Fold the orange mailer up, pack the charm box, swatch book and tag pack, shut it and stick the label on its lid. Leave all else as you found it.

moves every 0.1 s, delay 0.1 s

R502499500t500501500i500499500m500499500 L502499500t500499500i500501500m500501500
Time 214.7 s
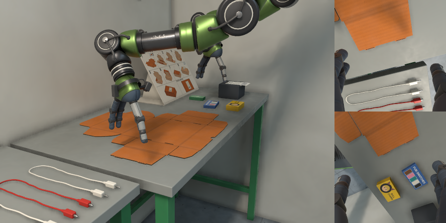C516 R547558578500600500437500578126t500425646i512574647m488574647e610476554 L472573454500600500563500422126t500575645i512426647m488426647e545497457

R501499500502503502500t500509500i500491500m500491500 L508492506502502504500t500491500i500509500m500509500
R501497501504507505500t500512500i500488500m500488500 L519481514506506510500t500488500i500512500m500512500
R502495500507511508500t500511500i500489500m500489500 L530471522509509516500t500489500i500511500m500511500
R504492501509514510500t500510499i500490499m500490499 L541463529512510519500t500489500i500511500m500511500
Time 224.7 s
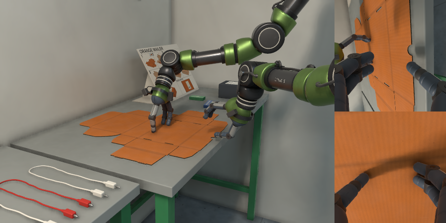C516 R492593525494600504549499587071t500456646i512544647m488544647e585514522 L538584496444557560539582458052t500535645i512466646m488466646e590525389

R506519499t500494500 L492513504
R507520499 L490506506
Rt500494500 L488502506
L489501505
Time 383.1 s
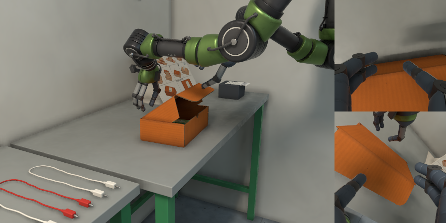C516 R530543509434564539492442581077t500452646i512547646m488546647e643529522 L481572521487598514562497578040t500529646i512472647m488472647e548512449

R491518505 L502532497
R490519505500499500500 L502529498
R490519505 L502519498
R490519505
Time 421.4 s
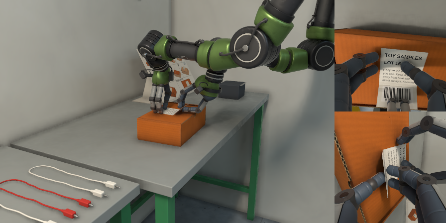C516 R513572516431564533442423528002t500485644i512504645m488503645e626529518 L494575519498600501543500590035t500525645i512473646m488473647e555516448

R503500499487500475500t500492500i500511501m500511501 Lt500508502
R505500498487500478500t500493500 Lm500500501
R508500496488500485500 Lm500499500
R510500495491500492500t500494500 Lt500509503
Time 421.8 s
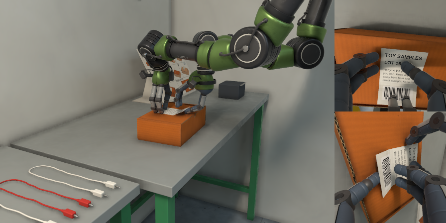C516 R513573515449583524426444537020t500478645i512516646m488515646e614527517 L495575519498600501543500590035t500526645i512474646m488475647e555516448

R510499495m500501500 Li500500501
hold
Rt500492501
Rt500497501 Lt500510503
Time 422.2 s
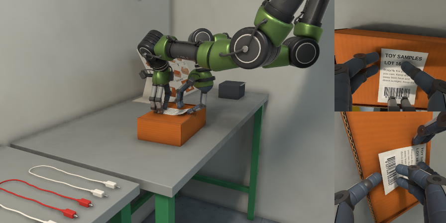C516 R516573514455587518423451541024t500475645i512517646m488517646e613526518 L494575519498600501543500590035t500526645i512474647m488474647e555517448

Rt500500501
Li500499500
Rt500501500
Rt500501500 Li500498500
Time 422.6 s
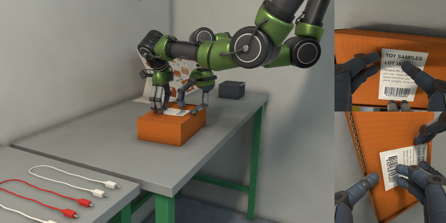C516 R516572514455588517422452541026t500474646i512517646m488517646e613526518 L494575519498600501543500590036t500526645i512474647m488474647e555516448

Rt500502500 Lt500511503
hold
Li500498501
Rt500501500
Rt500502500 Lt500512502
R500500501t500498500i500506500m500506500
R504493499502500503500t500489500i500515500m500514500
R509484496504500507500i500516500m500515500 Li500497501
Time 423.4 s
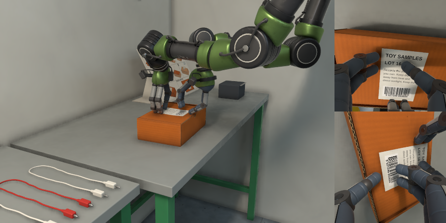C516 R516573514455587518423452541024t500476645i512518646m488518646e613526518 L494575519498600501543500590036t500527645i512475646m488474646e555516448

R518474492507500511500t500492500 L504504498497500500500t500512503
R527467488509500513500 L507492497496500500500
R536465491511499514500i500502500 L516490493496500501500
R542465497511498515500 L526494489i500500499
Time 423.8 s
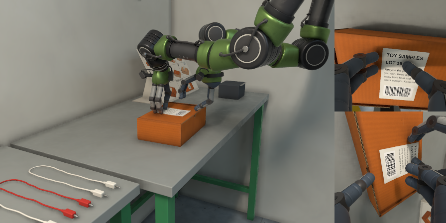C516 R521566512446581523428442537049t500466646i512533646m488532646e622528518 L495574518498600500543501590041t500531647i512473647m488474646e555517448

R545472512509496514500 L526503489497500501500t500495499i500501499
R544480529506494511500 L518514491498500501500t500491498
R541488542504493508500 L508515496t500491498i500501500
R539492549503492506500 Lt500494498
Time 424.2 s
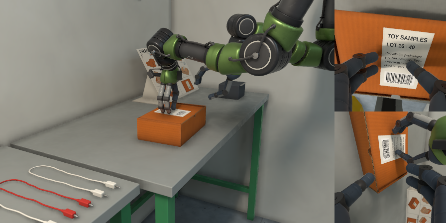C516 R534555514433569529437427528050t500466646i512533646m488533646e641529521 L502574515497600497543504590043t500534647i512473646m488474646e561520445

R538493550502491506500 L505503495499500499500t500494499
R538493549502491505500 L509492491499500499500
R530493535502494504500 L519490487t500495500
R518495518502497503500 L527492485
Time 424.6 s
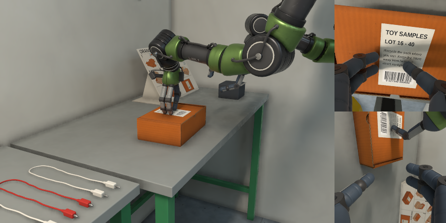C516 R547553531426564522440423520050t500466646i512533646m488533646e661526519 L503575515497600498543503590037t500528645i512474647m488474646e563521443

L526505487499501501500t500501500
L517517492
L507518497499500500500
R500501500
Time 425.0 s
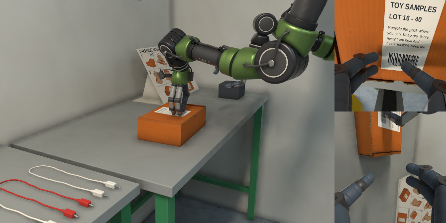C516 R552551536424561521441421517050t500466646i512533646m488533646e666524516 L511575511496600497544504590036t500527645i512474647m488474646e569524439

hold
Lt500504502
Lt500505503
Lt500506503
hold
